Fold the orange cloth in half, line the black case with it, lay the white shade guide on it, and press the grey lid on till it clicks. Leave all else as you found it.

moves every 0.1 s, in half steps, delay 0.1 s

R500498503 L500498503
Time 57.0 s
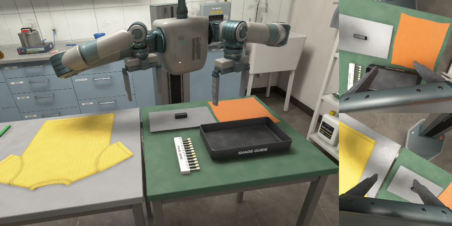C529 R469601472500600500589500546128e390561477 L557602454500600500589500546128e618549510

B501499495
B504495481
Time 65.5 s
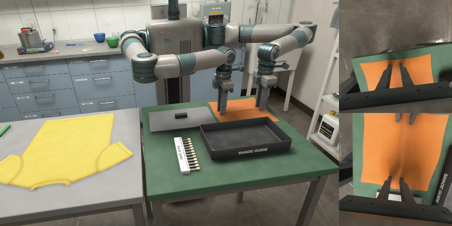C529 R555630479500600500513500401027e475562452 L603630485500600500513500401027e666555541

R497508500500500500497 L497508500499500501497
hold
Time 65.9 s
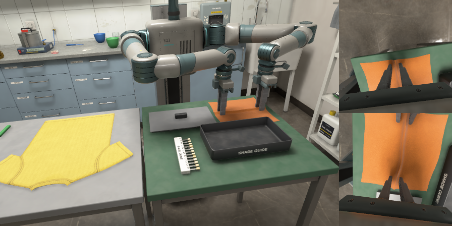C529 R555630479500600500513500401023e475562452 L603630485500600500513500401023e666555541

R497508500500500500497 L499508499500500500497
hold
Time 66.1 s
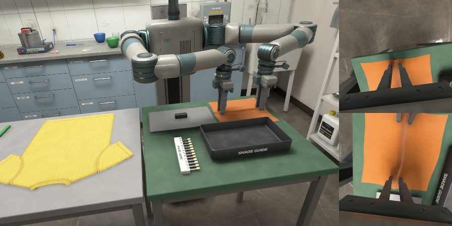C529 R555630479500600500513500401021e475562452 L603630485500600500513500401021e666555541

R497508500500502500497 L497508500499500501497
hold
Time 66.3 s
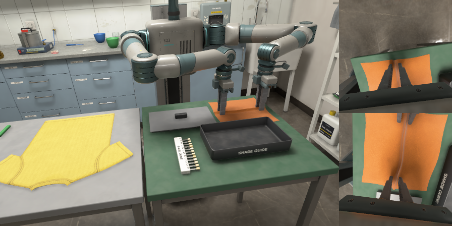C529 R555630479500600500513500401019e475562452 L603630485500600500513500401019e666555541

R497508500500500500497 L499508501499500501497
hold
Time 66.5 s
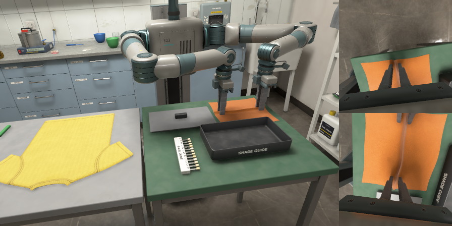C529 R555630479500600500512500401017e475562452 L603630485500600500513500401017e666555541

R497508500500500500497 L499508499500500500497
hold
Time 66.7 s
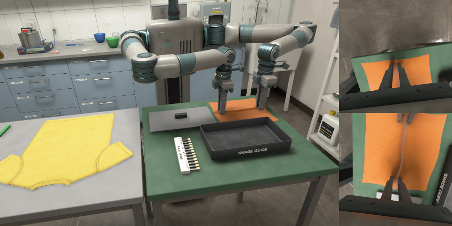C529 R555630479500600500512500401015e475562452 L603630485500600500513500401016e666555541

R499508499500500500497 L499508499500500500497
hold
